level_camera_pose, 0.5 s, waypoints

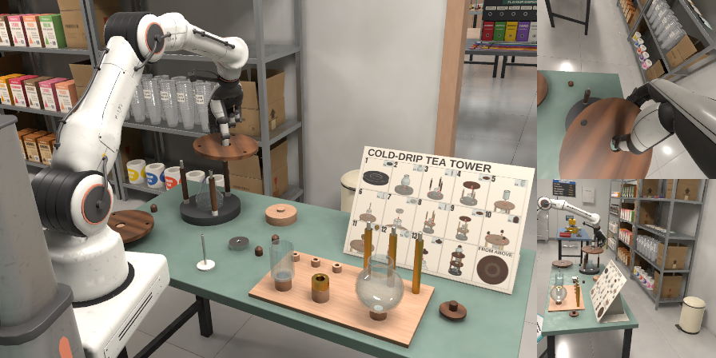R -170 494 1472, 5 98 -22, -32 22 92, 67, tips 23 27 178, 33 117 177, 9 114 178, -14 57 93, -30 55 84. Camera 731, -2 39 92, 100 5 0
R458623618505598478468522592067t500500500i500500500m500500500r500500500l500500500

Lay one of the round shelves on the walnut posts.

R446625626498596473502527596052t501509499i500495500m500499500
